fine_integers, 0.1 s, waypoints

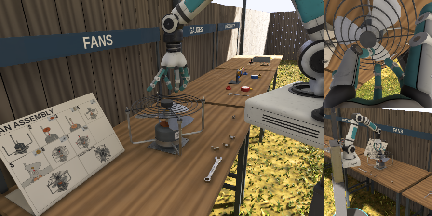R 487 239 281, 0 0 -100, -98 -18 0, 36, tips 0 -25 146, 112 -36 130, 15 21 147, -15 21 146, -111 -36 131. Base. Camera -227 779 526, 78 -51 -35, -57 -82 -6
48728,23872,28083,-24100,20105,-50,3561,0,-2540,14621,11157,-3640,13035,1533,2101,14670,-1518,2112,14628,-11089,-3633,13096,0,0,0

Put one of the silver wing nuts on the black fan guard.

39536,19417,29109,-24263,20019,-67,1995,0,-1439,14173,11023,-3564,13243,880,1242,14270,-941,1294,14222,-10918,-3567,13170,96,12,-1
